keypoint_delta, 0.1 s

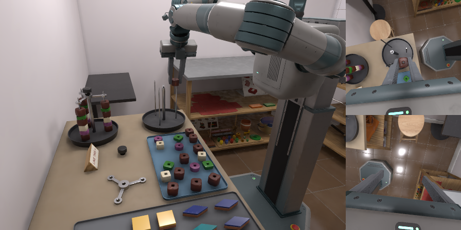R 37 260 1332, 0 100 0, -25 0 97, 128. L 11 281 891, -7 95 31, 98 1 20, 30. Base. Camera 496, 0 44 90, 100 -1 0

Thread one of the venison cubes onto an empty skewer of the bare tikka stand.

R500500500500499500500500500 L509495544491499504502500500 B500500500
